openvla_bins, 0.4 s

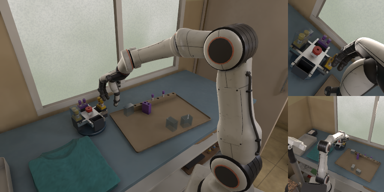R -175 21 968, -3 84 53, -74 -38 56, 57, tips 21 27 176, 34 105 178, 9 106 178, -14 58 88, -31 57 80. Base. Camera 709, 1 -85 -52

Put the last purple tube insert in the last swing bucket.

187 119 173 128 121 124 109 128 128 128 128 128 128 128 128 128 128 128 130 128 128 130 128 128 128
